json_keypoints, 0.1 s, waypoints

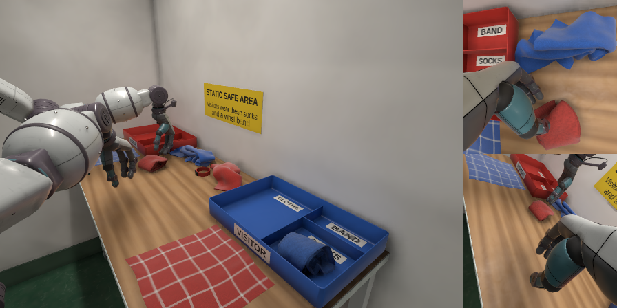R 513 -54 101, 0 1 -100, 70 71 1, 42, tips 21 26 153, 30 89 155, 6 89 155. L 747 221 70, -51 -35 -79, -65 -45 62, 45, tips 21 -26 153, 30 -91 154, 6 -91 154. Base. Camera 382 -884 477, 54 76 -36, 82 -57 1
{"right": {"points": [512.4, -54.7, 220.6, 490.7, -76.2, 100.4, 534.5, -31.9, 100.8], "thumb": [20.9, 26.5, 153.3], "index": [29.6, 89.0, 154.5], "middle": [6.0, 89.4, 154.8]}, "left": {"points": [808.2, 262.7, 164.0, 726.2, 206.4, 89.5, 768.1, 235.7, 49.5], "thumb": [20.9, -25.7, 153.0], "index": [29.8, -91.1, 154.3], "middle": [5.9, -91.0, 154.4]}, "base": [0.0, 0.0, 0.000]}

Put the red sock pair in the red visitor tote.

{"right": {"points": [512.0, -54.7, 221.1, 490.3, -76.3, 101.0, 534.2, -31.8, 101.3], "thumb": [20.9, 26.4, 153.2], "index": [29.6, 89.7, 154.5], "middle": [6.0, 87.9, 153.9]}, "left": {"points": [803.3, 257.9, 188.2, 718.7, 201.1, 110.1, 782.9, 244.9, 62.1], "thumb": [20.9, -11.1, 153.1], "index": [29.8, -105.3, 154.3], "middle": [5.9, -105.3, 154.5]}, "base": [0.2, 0.1, 0.000]}
